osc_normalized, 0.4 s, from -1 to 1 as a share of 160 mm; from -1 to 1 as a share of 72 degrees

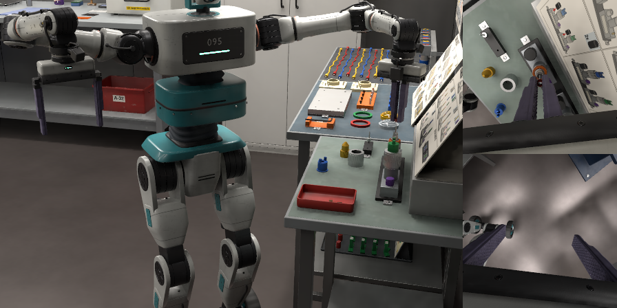R 342 -487 246, 0 0 -100, 0 -100 0, 128. L 482 437 164, 0 0 -100, 90 45 0, 10. Base. Camera 1883 -815 771, -83 42 -37, 45 89 -1

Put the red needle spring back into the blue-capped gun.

[0.000, 0.000, 0.000, 0.000, 0.000, 0.000, -1.00, -0.001, 0.002, -0.049, 0.000, 0.000, 0.000, 1.00, 0.000, 0.000, 0.000]
